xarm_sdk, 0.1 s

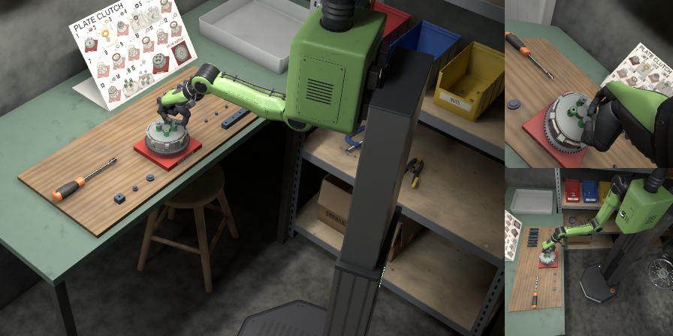R 542 -194 964, 0 0 -100, 99 -12 0, 5, tips 17 32 106, 20 59 109, 6 45 70, -10 42 62. Base. Camera -223 1238 2317, 24 -68 -69, -93 -37 4
arm.set_servo_cartesian([541.7, -194.2, 963.6, 180.0, -0.1, 83.3])
arm.set_gripper_position(42)
arm.move_thumb(16.8, 32.2, 106.2)
arm.move_index(19.8, 59.0, 108.8)
arm.move_middle(6.1, 45.0, 69.8)
arm.move_ring(-10.0, 41.6, 61.9)
base.move(0.0, 0.0, 0.0)

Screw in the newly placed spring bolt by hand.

arm.set_servo_cartesian([541.8, -195.3, 963.8, 179.9, 0.0, 83.3])
arm.set_gripper_position(14)
arm.move_thumb(7.9, 34.2, 106.2)
arm.move_index(27.0, 55.8, 108.7)
arm.move_middle(6.0, 45.0, 68.9)
arm.move_ring(-9.9, 41.6, 61.5)
